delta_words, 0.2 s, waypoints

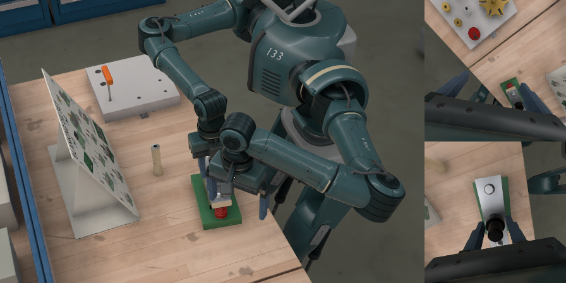R -32 1224 1249, 1 100 0, 96 -1 27, 46. L 22 1099 1017, 0 100 2, -88 -1 48, 110. Base. Camera 1343, -2 67 74, 100 3 0

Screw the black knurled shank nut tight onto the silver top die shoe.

R right 0 ccw 13 L up 1 tipaway 0 B500500500
